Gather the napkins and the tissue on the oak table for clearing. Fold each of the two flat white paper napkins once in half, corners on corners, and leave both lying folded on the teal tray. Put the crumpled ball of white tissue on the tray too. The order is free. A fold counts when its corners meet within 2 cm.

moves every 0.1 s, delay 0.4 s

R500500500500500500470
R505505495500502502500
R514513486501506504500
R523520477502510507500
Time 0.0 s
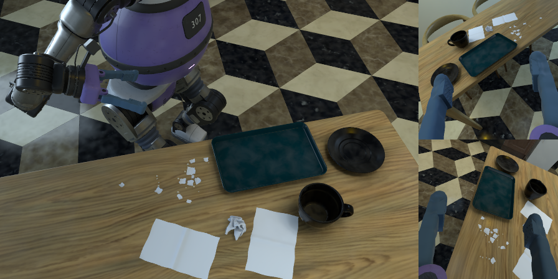C554 R461657396587544521528491404100e376691425 L556651484474536410404501529100e557694582

R529526470503514509500
R532529467503515510500
R532530466502516510500
R532530466502516510500
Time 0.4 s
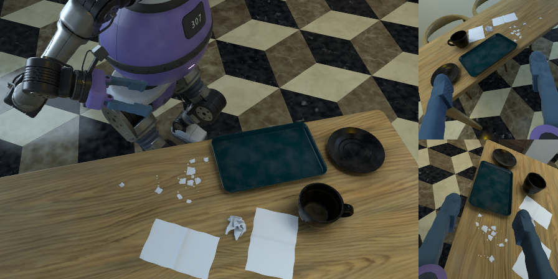C554 R466661392586548516522493403070e375690423 L556651484474536410404501528100e557694582

R532530466503516510500
R533530465503516510500
R533530466502516510500
R526524472501513508500e516458465
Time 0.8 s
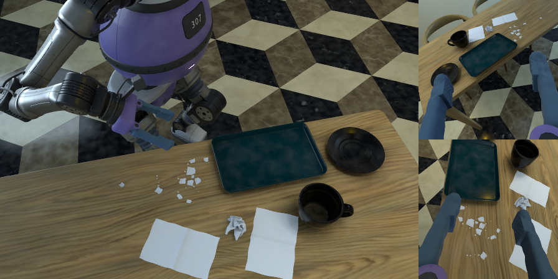C554 R480674377580560500501500400070e376682413 L556651484474536410404501528100e557694582

R517516481501509505500
R512512486501507504500
R512511487501506503500e513474484
R511511486501506503500e515489488
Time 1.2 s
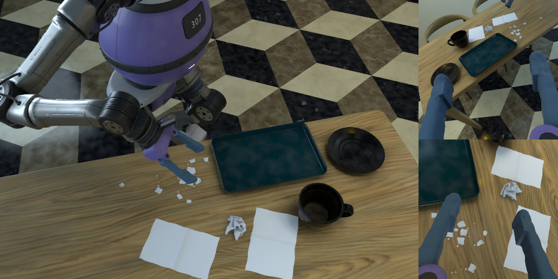C554 R495688362567573486477502403070e383663393 L556651484474536410404501528100e557694582

R511511485501507504500e519512492
R516515482501509505500e531538495
R521519479501510506500e541547497
R522520479502510507500
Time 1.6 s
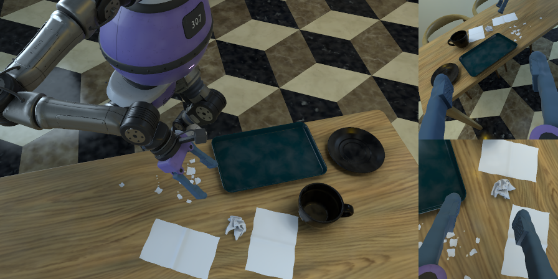C554 R500694356561577481467502405070e389653386 L556651484474536410404501528100e557694582

R520517481502509506500
R515513485501507504500
R507507493500504502500
hold
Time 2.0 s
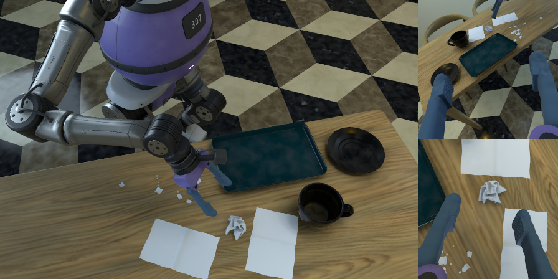C554 R509701347550583476454501411070e405670384 L556651484474536410404501528100e557694581

hold
hold
R500500499
R500501499
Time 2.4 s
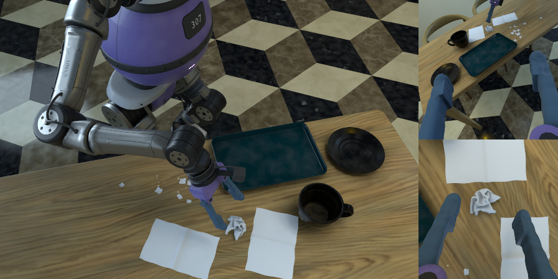C554 R513705343545585473449500414070e413673383 L556651484474536410404501528100e557694582

R503509499
R507519498
R510526497
R511529497
R508527497
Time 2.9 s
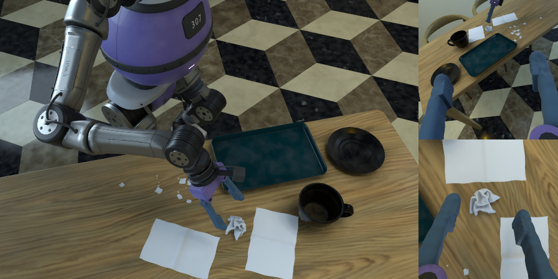C554 R513705343545585473449500414070e414674384 L556651484474536410404501529100e557694581

R505522497
R503512498
R501504500
hold
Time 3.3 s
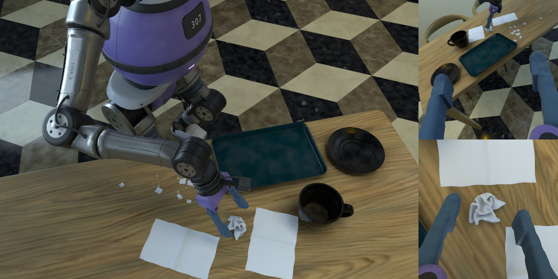C554 R517715342545585473449500414070e417678385 L556651484474536410404501529100e557694581

hold
R500500500500500500460
R500500500500500500460
R500500500500500500460
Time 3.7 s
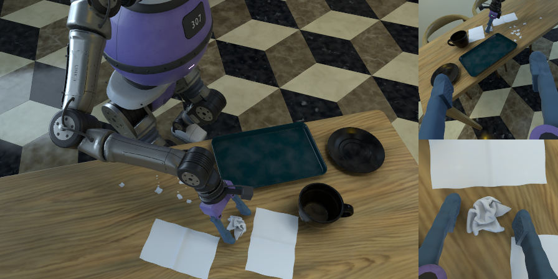C554 R518722341545585473449500414070e419680386 L556651484474536410404501529100e557694582

R500500500500500500460
R500500500500500500460
hold
hold
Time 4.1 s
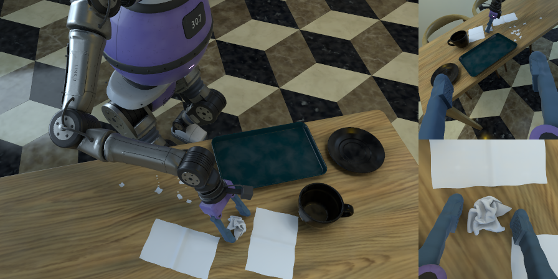C554 R518722341545585473449500414040e419680386 L556651484474536410404501529100e557694582

hold
hold
hold
hold
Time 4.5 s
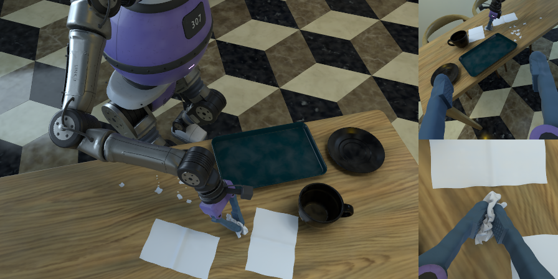C554 R518722341545585473449500414001e419680386 L556651484474536410404501529100e557694581

hold
R500488500500496500500
R501475501500491501500
R503466505500487501500
R507465511500485500500
R513473520500484500500
R519484529501483501500
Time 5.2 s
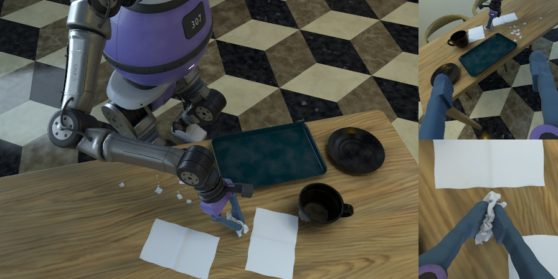C554 R518716341547585476454500411001e419678385 L556651484474536410404501529100e557694581

R524495536501483501500
R526501540500484500500
R527504542500484500500
R527504542500484500500
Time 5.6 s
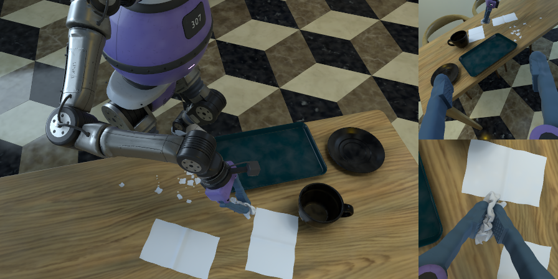C554 R524705350550586488477500403001e422675382 L556651484474536410404501529100e557694581

R527504541501484500500e525511507
R525504540501485500500
R521503532500488500500
R514503523500491500500
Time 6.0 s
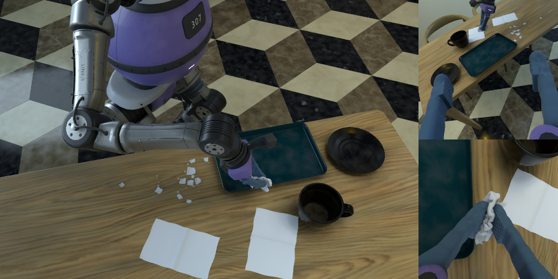C554 R534705366551586499499500400001e429677383 L556651484474536410404501529100e557694581

R507501512500495500500
hold
R501500500
hold
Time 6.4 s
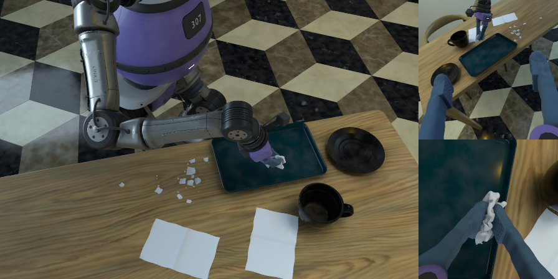C554 R544707382550586510519500402001e439680386 L556651484474536410404501528100e557694581

R500500500
hold
hold
R500509500
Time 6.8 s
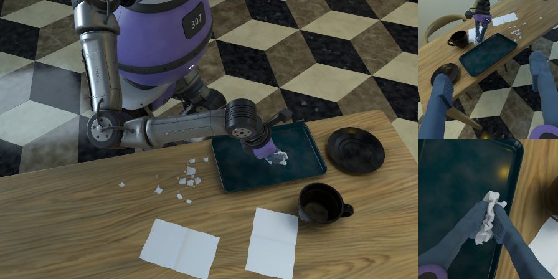C554 R546707383550586511522500402001e441681387 L556651484474536410404501528100e557694582

R500518500
R500522500
R500522500
R499522500
R500518500
R500510500
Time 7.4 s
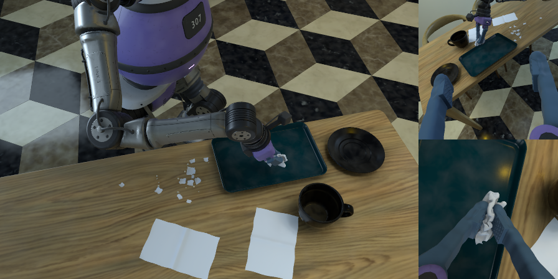C554 R546712383550586511522500402001e440683388 L556651484474536410404501529100e557694582

R500503500
hold
hold
R500500500500500500536
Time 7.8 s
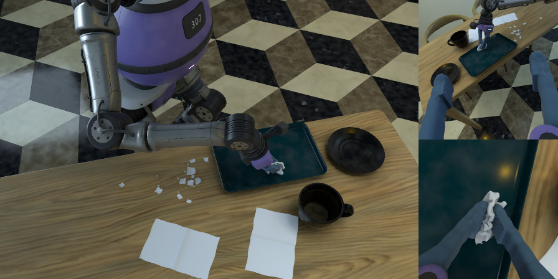C554 R545721383550586511522500402001e439685389 L556651484474536410404501529100e557694581

hold
hold
hold
hold
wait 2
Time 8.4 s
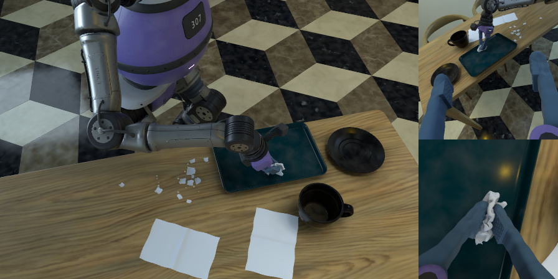C554 R545721383550586511522500402012e439685389 L556651484474536410404501529100e557694582

hold
R500488500500502500492
R500475499500505499500
R499464494500508499500
R498461488500510499500
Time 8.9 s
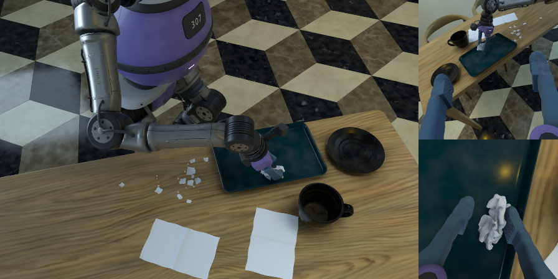C554 R545721383550586511522500402037e439685389 L556651484474536410404501529100e557694582

R496471474500510499500
R493487460500510499500e496494496
R491498453501510499500
R491503452500510499500
